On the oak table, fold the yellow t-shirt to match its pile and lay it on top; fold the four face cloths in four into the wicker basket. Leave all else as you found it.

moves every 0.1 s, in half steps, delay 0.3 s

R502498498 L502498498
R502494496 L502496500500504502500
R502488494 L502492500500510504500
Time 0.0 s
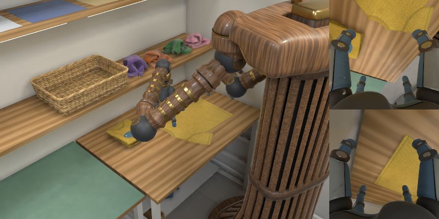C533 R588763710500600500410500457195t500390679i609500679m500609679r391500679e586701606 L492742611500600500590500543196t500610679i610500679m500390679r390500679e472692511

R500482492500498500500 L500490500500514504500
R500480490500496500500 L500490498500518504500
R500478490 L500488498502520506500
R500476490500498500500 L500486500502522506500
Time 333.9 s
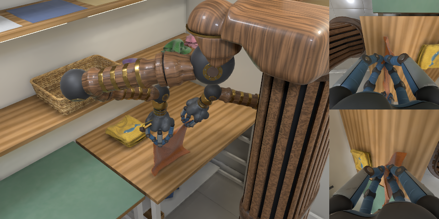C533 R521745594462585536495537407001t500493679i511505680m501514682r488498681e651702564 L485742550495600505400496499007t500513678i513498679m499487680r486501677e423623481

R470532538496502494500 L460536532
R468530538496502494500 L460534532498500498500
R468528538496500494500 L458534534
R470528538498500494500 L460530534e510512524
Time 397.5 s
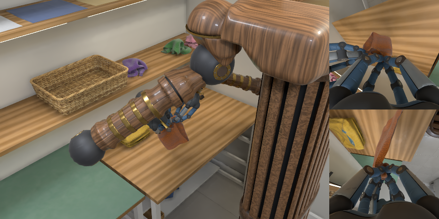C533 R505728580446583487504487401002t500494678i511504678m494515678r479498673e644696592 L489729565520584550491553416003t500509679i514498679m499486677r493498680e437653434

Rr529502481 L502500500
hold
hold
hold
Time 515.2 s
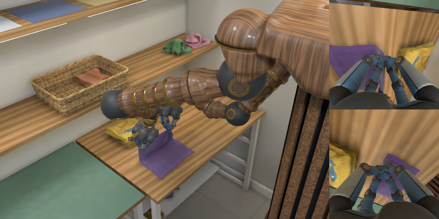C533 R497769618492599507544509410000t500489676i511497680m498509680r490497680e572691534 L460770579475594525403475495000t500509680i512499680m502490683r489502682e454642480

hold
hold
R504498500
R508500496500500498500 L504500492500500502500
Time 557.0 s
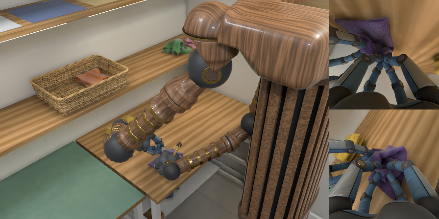C533 R493782563492553584528583451034t500472679i526500679m500526678r473500679e591707534 L483776581563572528423561518004t500511678i516498681m499488679r495500677e453680468

Rt500508496i488500494m499488494r514500494
Rt500506498i491500496m500491496r510500496
Rt500503499m500495498r505500498
Rt500499501i501500501m500501501r499500501
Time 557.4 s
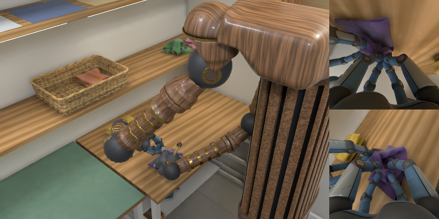C533 R493782563492553584528582451033t500474678i526500678m500526678r476500678e591707534 L483776581563572528423561518004t500511678i516498681m499488679r495500677e454680468

Rt500498501i503500502m500502502r497500502
Ri504500502m500503502r497500502
R502496498t500498501i503500502m500503502r497500502
R502488490496502500500t500498501i503500501m500503501
R504480480492504502500i502500501r497500501
R506474476488506502500t500499501i502500501m500502501r498500501
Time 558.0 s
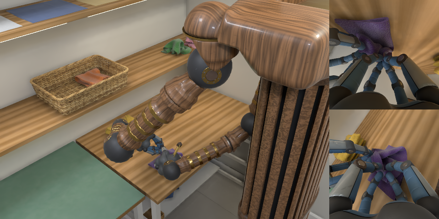C533 R493782563492553584528583451023t500478677i520500676m500520676r482500676e591707534 L483776581563572528423561518004t500511678i516498681m499488679r495500677e454680468

R506472476486508502500
R508470480484508504500t500497501i504500501m500504501r494500501
R510470486482508504500m500503501r494500501
R514472494478510504500
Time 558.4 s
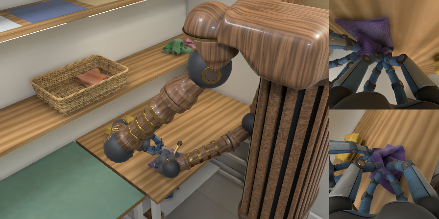C533 R494779560494558581526580445028t500476678i523500678m500523677r480500677e593707535 L483776581563572528423561518004t500511678i516498681m499488679r495500677e454680468

R516472500474512504500
R518476508472512504500
R522478516472510506500
R524478522472510506500
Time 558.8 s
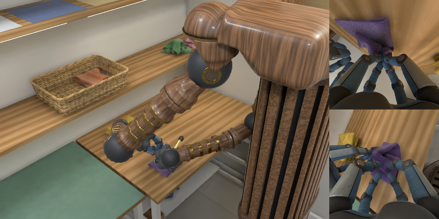C533 R496773556497569573519572433034t500473679i526500678m500526679r474500679e596708537 L483776581563572528423561518004t500511678i516498681m499488679r495500677e454680468

R526480526474508504500
R528482528474508504500
R528484528476506504500
R528486530478504504500
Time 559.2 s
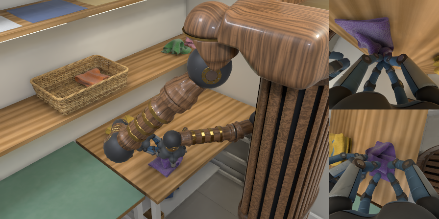C533 R500768558499583556511556418034t500473679i527500679m500526679r474500679e603709541 L483777581563572528423561518004t500511678i516498681m499488679r495500677e454680468

R526486528480504506500
R526488526480502506500
R524490524482502504500
R520492520486502502500
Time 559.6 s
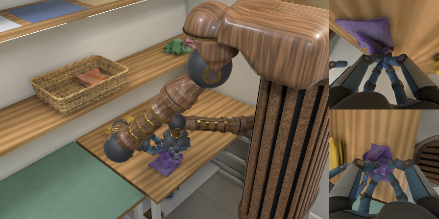C533 R506765564498592540506540408034t500473679i527500679m500526679r473500679e611709546 L483776581563572528423561518004t500511678i516498681m499488679r495500677e454680468

R518492518490502502500
R510496508494500502500
R504498502
hold
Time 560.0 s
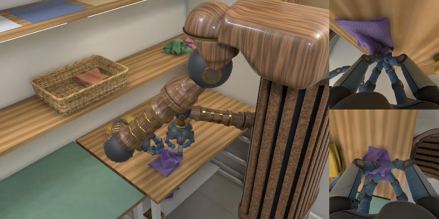C533 R510763569495596527503527404034t500473679i527500679m500526679r473500679e617709548 L483776581563572528423561518004t500511678i516498681m499488679r495500677e454680468

hold
R504504502496502504500t500498500i502500500m500502500r498500500
R504510502492502510500e518498512
R506514504490504512500m500502500e526498514
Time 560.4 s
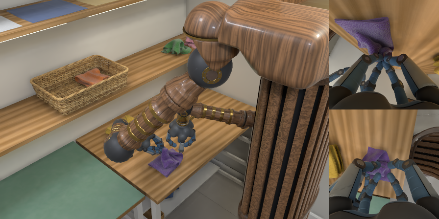C533 R511763570495597524503524403034t500473679i527500679m500526679r473500679e618709548 L483776581563572528423561518004t500511678i516498681m499488679r495500677e454680468

R506514504488504514500e528496510
R506514504486504514500e532496508
R506514502486506516500
R506516504484506518500
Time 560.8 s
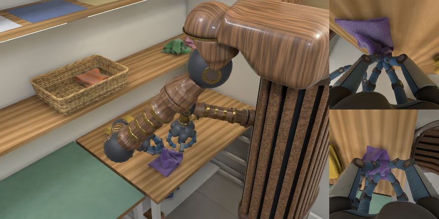C533 R511765570489598519499519402038t500471679i529500679m500528679r472500679e622709550 L483776581563572528423561518004t500511678i516498681m499488679r495500677e453680468

R504518506484506518500
R504518506482506518500
R504516504480506518500
R504516504480506520500
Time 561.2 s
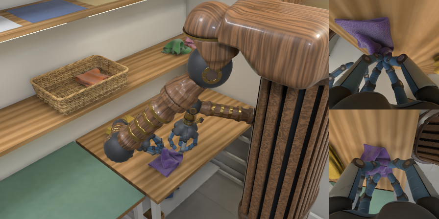C533 R512769571478597508493507400038t500471679i529500679m500529679r472500679e630708552 L483776581563572528423561518004t500511678i516498681m499488679r495500677e454680468

R502514504480506520500
R502510504480506518500
R500508504480508518500
R498506502478508520500
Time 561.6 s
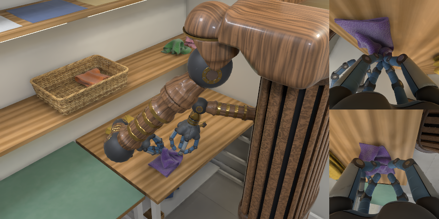C533 R511773571465593496488491401038t500471679i529500679m500529679r472500679e638706553 L483776581563572528423561518004t500511678i516498681m499488679r495500677e454680468

R496504502476508520500
R494506502476506520500
R492508500476506520500
R492512498478506516500
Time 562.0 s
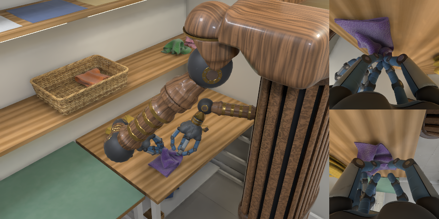C533 R510774572451586483485473405038t500471679i529500679m500529679r472500679e643705552 L483776581563572528423561518004t500511678i516498681m499488679r495500677e454680468

R492518496482506512500
R490524494488504510500
R490528494492502506500
R490528492496500504500
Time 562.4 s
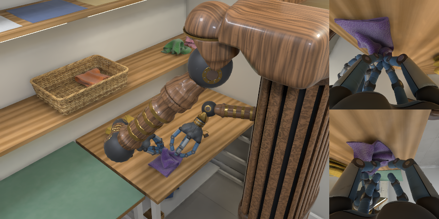C533 R508776571440575472485455412038t500471679i529500679m500529679r472500679e645704551 L483776581563572528423561518004t500511678i516498681m499488679r495500677e454680468

R490526492
R494516494
hold
hold
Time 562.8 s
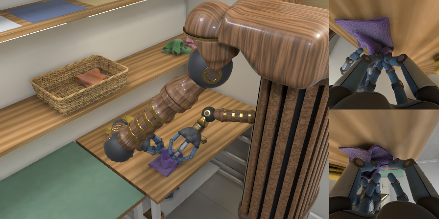C533 R505783570436571469486450415038t500471679i529500679m500529679r472500679e642705551 L483776581563572528423561518004t500511678i516498681m499488679r495500677e453680468

R500502498
R496504496
R492506494
R490506492
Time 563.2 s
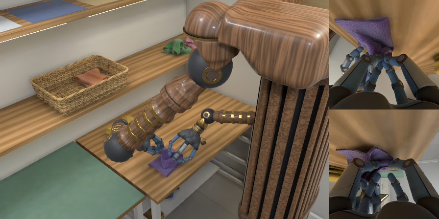C533 R504784570436571469486450414038t500471679i529500679m500529679r472500679e641705551 L483776581563572528423561518004t500511678i516498681m499488679r495500677e453680468

R490502492
R488500492
R488498492
R488498492
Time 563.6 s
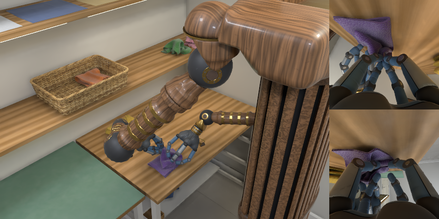C533 R502786568436571469486450414038t500471679i529500678m500529679r472500679e639706551 L483777581563572528423561518004t500511678i516498681m499488679r495500677e454680468

R490498494
R492498494
R496498496
hold
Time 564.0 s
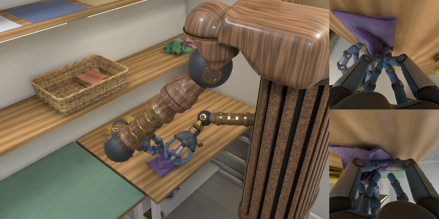C533 R499785567436571469486450414038t500471679i529500678m500529679r472500679e637706551 L483776581563572528423561518004t500511678i516498681m499488679r495500677e454680468

hold
R510490500
R518480502502500498500
R524476504504502498500
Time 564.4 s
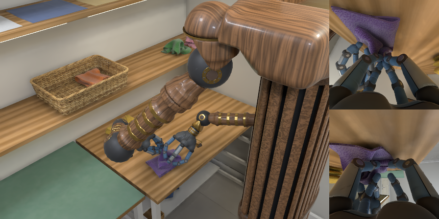C533 R498785567436571469486450414038t500471679i529500678m500529679r472500679e636706550 L483776581563572528423561518004t500511678i516498681m499488679r495500677e454680468

R528476506504502498500
R532472508504502498500 L502490500498500502500
R538472510506502498500 L504480500496500504500
R540472510506504498500e542486506 L504472500494500506500
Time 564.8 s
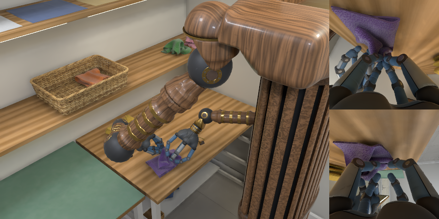C533 R502781567437572471485452414038t500471679i529500678m500529679r472500679e640706550 L483776581563572528423561518004t500511678i516498681m499488679r495500677e454680468

R544474512508506496500 L504468498492500508500
R546476512508508496500 L504466498492500510500
R548478512508510498500 L506464500492500512500e470468508
R546482512508510500500 L508460500490498512500
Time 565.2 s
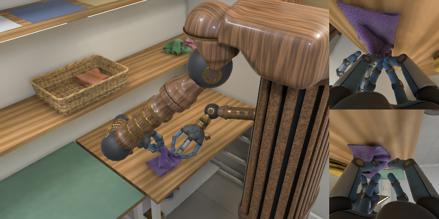C533 R510775570438575476482456412038t500471679i529500678m500529679r472500679e649703551 L483772581561575526420558516004t500511678i516498681m499488679r495500677e451678468

R546486512506510502500 L508460498490498512500
R542488510504508502500 L510460496490500512500
R538490510502508504500 L512462496492500512500
R532494506498510506500 L512464498492498512500
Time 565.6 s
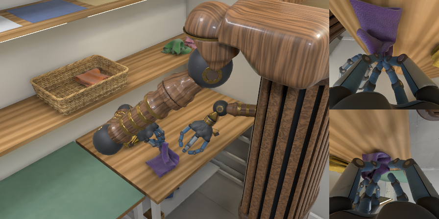C533 R521771573438577485474462411038t500471679i529500678m500529679r472500679e660699549 L484764581553582521415552511004t500511678i516498681m499488679r495500677e445671468

R530496502496512506500 L512466498492498512500
R526496502496512506500 L512468496494498512500e482470518
R522498504496512506500 L512470496494498512500
R518498502496512506500 L510476496496498510500
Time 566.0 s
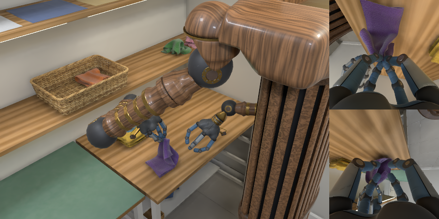C533 R528769575434575490469461413038t500471679i529500678m500529679r472500679e669694546 L486757580545588516411544507004t500511678i516498681m499488679r495500677e440665470

R516500500496510506500 L508482498496500508500
R510498500498506504500 L506488498
hold
R500500498
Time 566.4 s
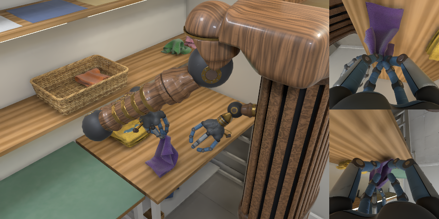C533 R533769576431572494463457418038t500471679i529500678m500529679r472500679e674691542 L488751580537592513407537504004t500511678i516498681m499488679r495500677e436659473

hold
hold
hold
hold
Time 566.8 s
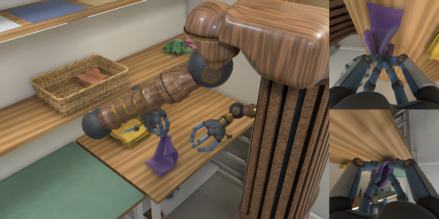C533 R533769576430571495462456418038t500471679i529500678m500529679r472500679e675690541 L489750580536592512407536504004t500511678i516498681m499488679r495500677e436658474

hold
hold
hold
hold
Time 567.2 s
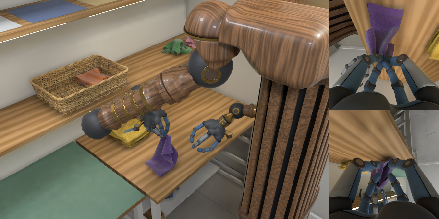C533 R533769576430571495462456418038t500471679i529500678m500529679r472500679e675690541 L489750580536592512407536504004t500511678i516498681m499488679r495500677e436658474

hold
hold
hold
hold
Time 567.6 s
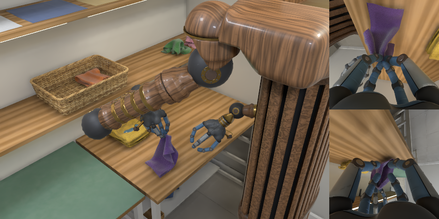C533 R533769576430571495462456418038t500471679i529500678m500529679r472500679e675690541 L489750580536592512407536504004t500511678i516498681m499488679r495500677e436658474

hold
hold
hold
hold
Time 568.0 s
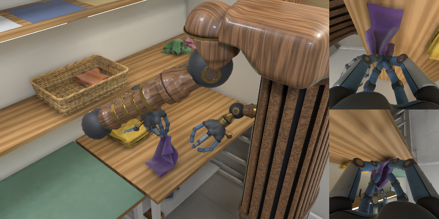C533 R533769576430571495462456418038t500471679i529500678m500529679r472500679e675690541 L489750580536592512407536504004t500511678i516498681m499488679r495500677e436658474

hold
hold
hold
hold
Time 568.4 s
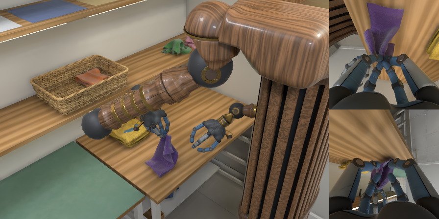C533 R533769576430571495462456418038t500471679i529500678m500529679r472500679e675690541 L489750580536592512407536504004t500511678i516498681m499488679r495500677e436658474

hold
hold
hold
hold
